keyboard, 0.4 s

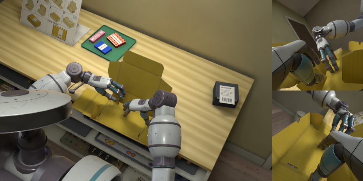R 43 1366 913, -2 100 3, -87 -3 48, 116, tips 22 -12 152, 29 123 156, 5 126 154. L -59 1317 1008, 66 72 -21, -69 69 22, 35, tips 22 -31 153, 30 -86 154, 6 -86 154. Base. Camera 2206, 2 78 63, 100 -3 0

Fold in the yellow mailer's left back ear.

R> x16 thumb 1 1 0 index 1 -1 0 L> d11 f6 w1 j1 thumb 0 1 -1
